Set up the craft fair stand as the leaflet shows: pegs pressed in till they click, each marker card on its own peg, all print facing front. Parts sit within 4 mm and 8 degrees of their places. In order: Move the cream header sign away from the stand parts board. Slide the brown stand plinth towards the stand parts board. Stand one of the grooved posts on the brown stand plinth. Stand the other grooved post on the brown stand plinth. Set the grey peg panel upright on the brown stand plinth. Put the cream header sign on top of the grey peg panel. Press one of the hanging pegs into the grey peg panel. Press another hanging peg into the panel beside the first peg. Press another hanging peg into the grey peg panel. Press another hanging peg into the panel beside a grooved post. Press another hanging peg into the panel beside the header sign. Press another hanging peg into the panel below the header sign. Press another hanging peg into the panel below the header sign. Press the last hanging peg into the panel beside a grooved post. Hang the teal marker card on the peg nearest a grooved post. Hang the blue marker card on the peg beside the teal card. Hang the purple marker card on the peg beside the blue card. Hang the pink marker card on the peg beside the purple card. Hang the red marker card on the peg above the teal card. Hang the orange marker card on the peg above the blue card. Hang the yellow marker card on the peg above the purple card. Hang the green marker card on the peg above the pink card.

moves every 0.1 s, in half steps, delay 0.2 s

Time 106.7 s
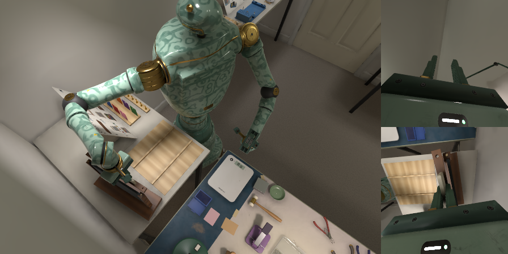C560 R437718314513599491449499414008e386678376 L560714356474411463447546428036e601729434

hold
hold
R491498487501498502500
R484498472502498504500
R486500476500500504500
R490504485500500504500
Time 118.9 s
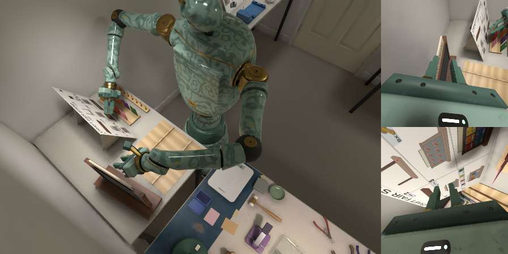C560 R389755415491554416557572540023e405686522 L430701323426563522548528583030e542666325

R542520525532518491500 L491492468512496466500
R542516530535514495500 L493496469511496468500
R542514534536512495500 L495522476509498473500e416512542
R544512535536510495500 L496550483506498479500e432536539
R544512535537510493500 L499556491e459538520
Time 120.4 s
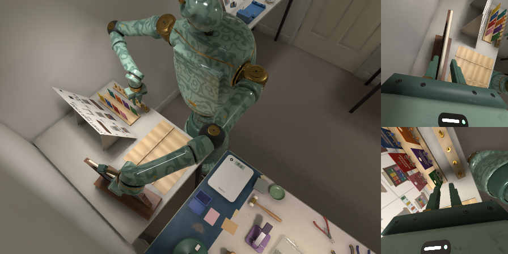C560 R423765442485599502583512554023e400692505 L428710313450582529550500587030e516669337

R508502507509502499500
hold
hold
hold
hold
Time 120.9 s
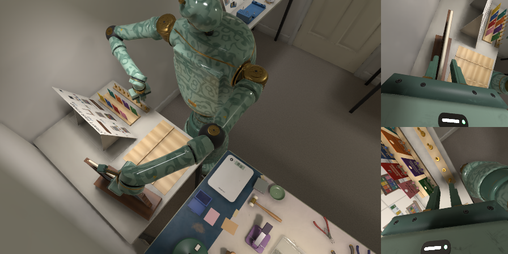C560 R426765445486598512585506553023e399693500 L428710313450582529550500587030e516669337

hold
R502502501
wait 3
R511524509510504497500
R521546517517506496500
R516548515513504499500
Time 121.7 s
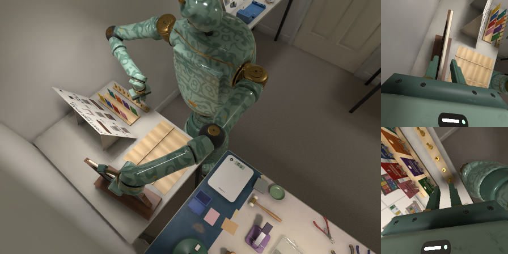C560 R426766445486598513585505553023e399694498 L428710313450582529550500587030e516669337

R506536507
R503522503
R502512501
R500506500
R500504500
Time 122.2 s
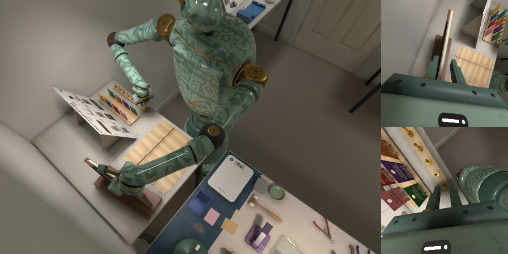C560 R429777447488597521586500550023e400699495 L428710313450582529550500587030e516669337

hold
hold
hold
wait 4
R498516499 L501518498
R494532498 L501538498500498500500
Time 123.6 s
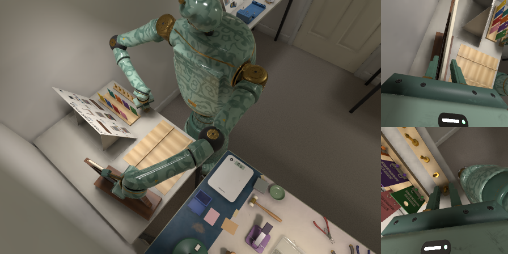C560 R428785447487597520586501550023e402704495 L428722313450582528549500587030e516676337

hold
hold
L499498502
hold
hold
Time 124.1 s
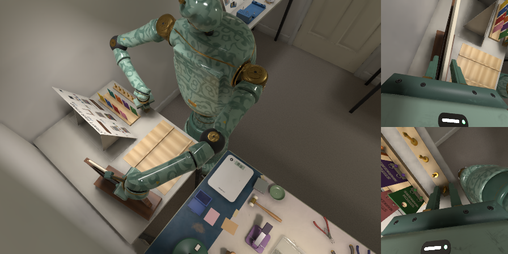C560 R428786447487597520586501550023e402704494 L428725313449582528549501587030e517677336

R500498500500500500478 L502498501500500500470
hold
hold
hold
hold
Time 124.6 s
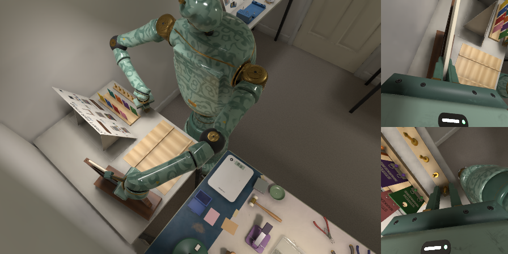C560 R428785447487597520586501550015e402704494 L428725313449582528549501587008e517677336

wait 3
R500496500
R500480500 L500502500
R502458501 L500506500
R504432501 L500510500
R503416497500502500500 L500514500
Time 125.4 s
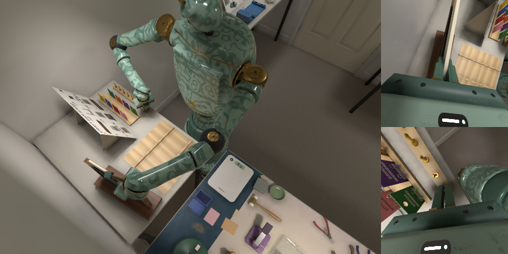C560 R428782447487597520586501550005e401701495 L428725313449582528549501587008e517677337

R499418476492502503500 L500518500
R496432451482502508500 L500520500
R493460432474504511500
R491486421469504513500 L501522498
R490500418465504516500
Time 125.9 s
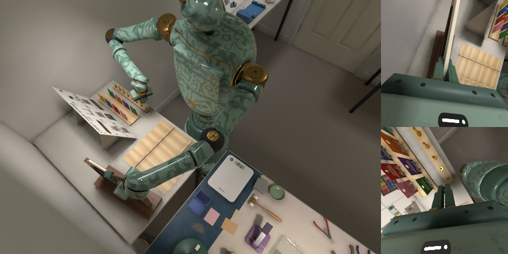C560 R428763440483598510587510549005e398694494 L428725313449582528549501587008e517678337

R490502418465504516500
R490502418465504516500e504522474
R488502418465504516500e504520474
R488502418466502514500
R486500417464502514500
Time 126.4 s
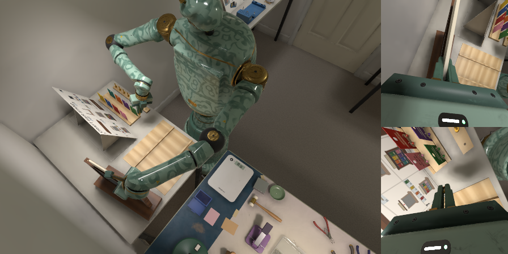C560 R425763417468593479585537536005e399700486 L428725313449582528549501587008e517678337

R484500416464504515500
R484498416465504516500
R484498416465502516500
R484498416465502516500
R482498417464502515500e514522465
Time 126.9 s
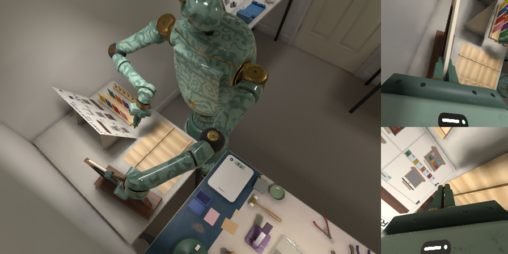C560 R422762397457579456581556520005e403707478 L428725313449582528549501587008e517678337

R481496415464502515500
R479496414465502516500
R478496416465502516500
R480496416466502514500e524520456
R480496416466502514500e528518451
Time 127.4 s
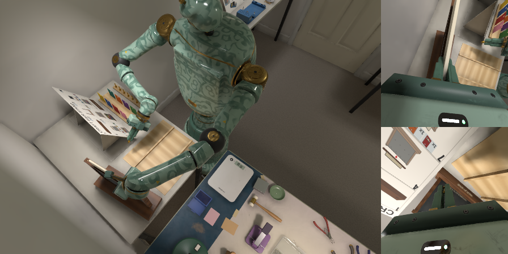C560 R417761375446554436572569498005e408714468 L428725313449582528549501587008e517678336

R478494416465502516500e534518449
R477496417466502514500e537520446
R475496419471502512500e539514440
R472498420478502511500e538506438
R475498438486500507500e528498451
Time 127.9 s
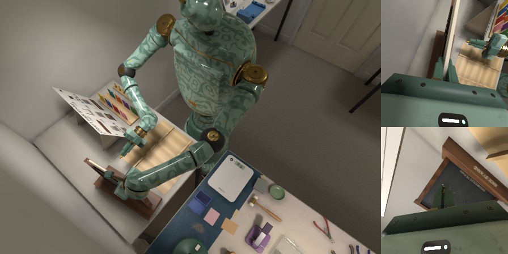C560 R412759353438525425562573473005e417718453 L428725313449582527549501587008e517678337

R482500460
R487502480
R492502488
R495502491
hold
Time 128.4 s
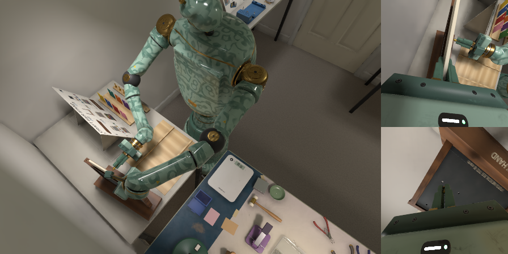C560 R407759341437516424559573467005e422718445 L428725313449582528549501587008e517678336

hold
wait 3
R499502497
R498502495
R498504495
hold
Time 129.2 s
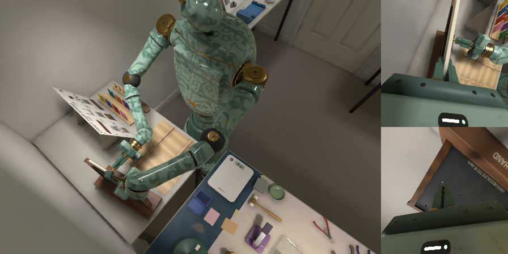C560 R407759340437516424559574467005e422718444 L428725313449582528549501587008e517678336

R498502499
hold
R496500499
R486496492498502499500
R477494487497502497500
R479498487
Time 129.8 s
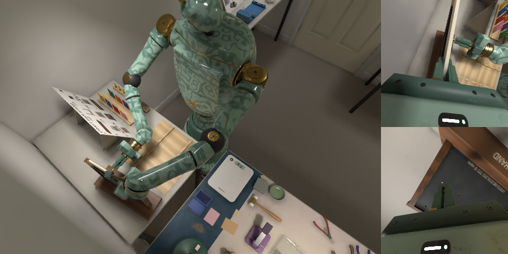C560 R405759339437515424559573466005e423717444 L428725313449582528549501587008e517678336

R484504491
R489506491
R491504490
R495502491
R497502492
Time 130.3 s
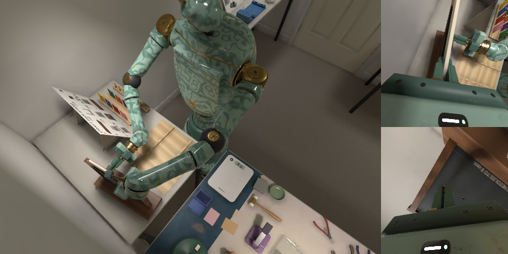C560 R401759337437515424560572465005e424716442 L428725313449582528549501587008e517678336

R496502494
R493502495
R494502493
R494500489
R493500486
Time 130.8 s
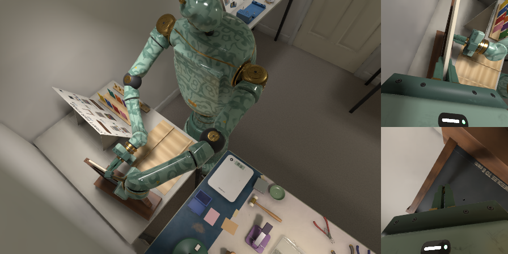C560 R401759335437516424560572465005e424716440 L428725313449581527549501587008e517678336

R492500484
R492500484
R492500484
R491500485
hold
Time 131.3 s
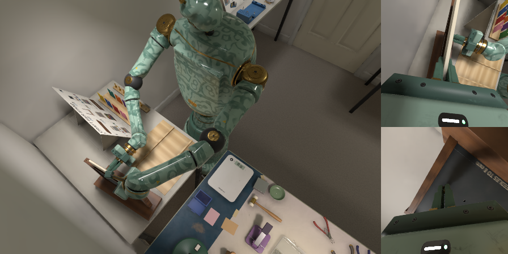C560 R400759334437516424560572465005e426716439 L428725313449581527549501587008e517678337

hold
R492500488
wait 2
R496500494
R500500500
R503500503
R504500506e495496502
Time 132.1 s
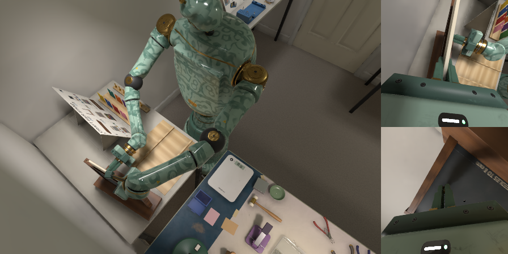C560 R400759334437516424560572465005e425716439 L429725313449581527548501587008e517678336

hold
hold
hold
R501500503499500502517
hold
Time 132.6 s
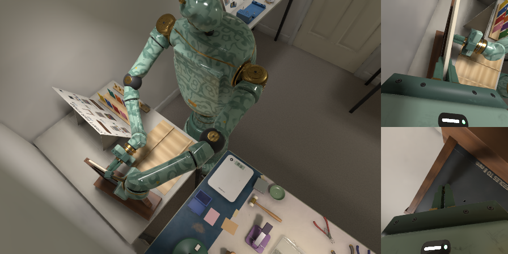C560 R400759334437516424560572466005e425715439 L428725313449581528549501587008e517678337

R501500503500502500500
hold
L498522499501500498500
hold
R506502511
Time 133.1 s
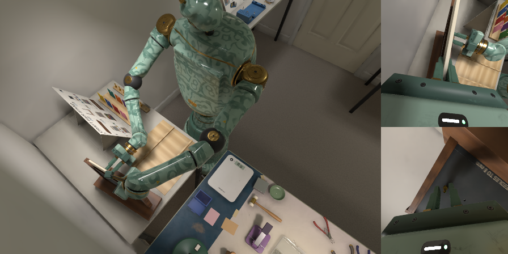C560 R400759335436515424559572465022e425715439 L428725313449581528549501587008e517678337

R521502534
R537502554501500496500
R551502561503504493500
R561500562508510486500e489522543
R574498558511514478500e502524533
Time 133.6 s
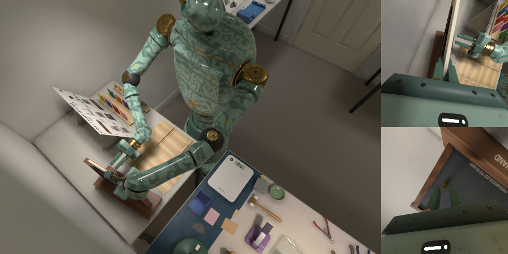C560 R409759347436519426562571465022e421719449 L428725313449581528549501587008e516678337

R567498557515516474500e507528531
R549502565520516471500e507526537
R531506573522514472500e500522543
R517508576522512472500
R509510579522512472500
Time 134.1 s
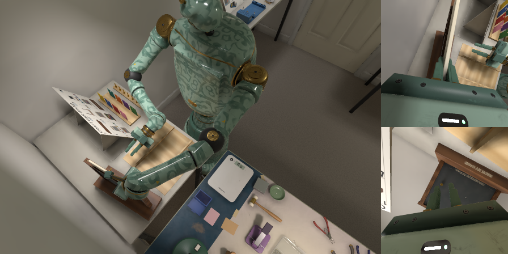C560 R422758363435544438572561467022e421725459 L428725313449581528549501587008e516678337

R504510581524512473500
R500512584524510473500
R498512585525510471500e490502552
R495512587526510472500e489498549
R495510587526510472500e491496550
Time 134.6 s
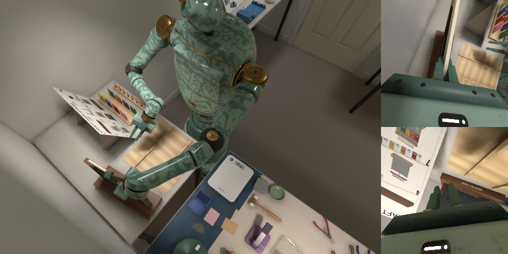C560 R423761386445571456583547471022e419728474 L428725313449581528549501587008e516678337

R495510587526510472500e491494550
R495510587526510472500e487488549
R494510588526512472500e484482550
R494510588526512474500e482474551
R494508588526510472500e479468552
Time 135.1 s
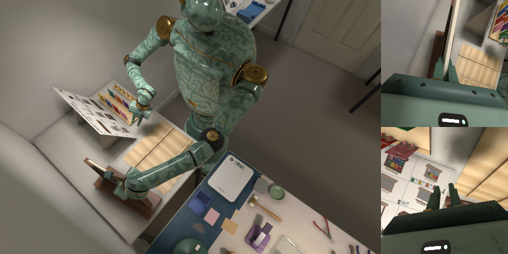C560 R422763409463590478591531473022e415725488 L428725313449581528549501587008e516678337

R496508589526510472500
R497506587526510472500
R497506587525510471500
R497504587525512471500
R496504589527512470500
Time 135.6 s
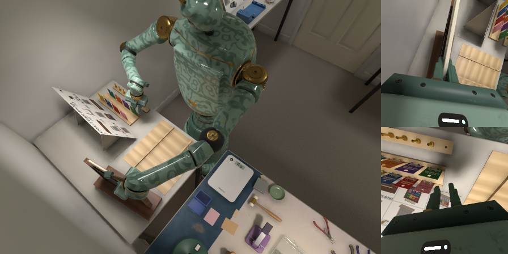C560 R421765433486599502594514470022e410715502 L428725313449581528549501587008e516678337

R496516580524510473500
R497538566520508478500
R499548545514504486500
R499542519507502494500
R499530504
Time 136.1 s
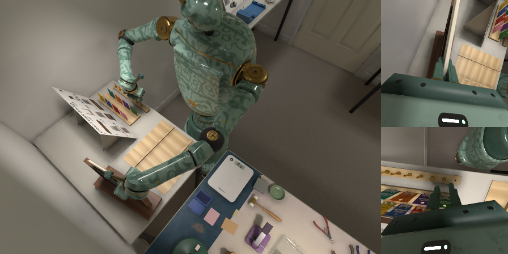C560 R421773453507598521594500465022e410709513 L428725313449581528549501587008e516678337

R499520497
R499512497
hold
R498502499
hold
